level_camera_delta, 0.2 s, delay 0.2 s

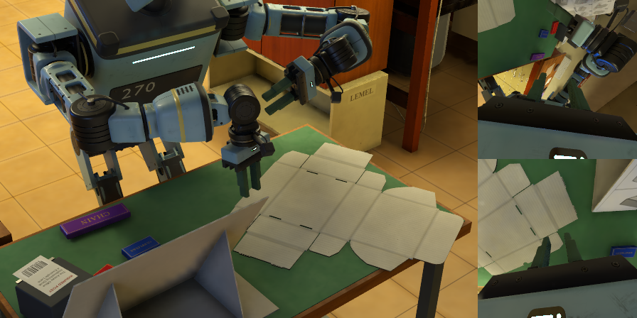R 22 1005 1461, 9 99 -6, -67 2 -74, 28. L 69 878 1629, -80 35 -48, -15 -90 -41, 43. Base. Camera 1145, 0 54 84, 100 0 0

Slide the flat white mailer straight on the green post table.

L565589547529502450500
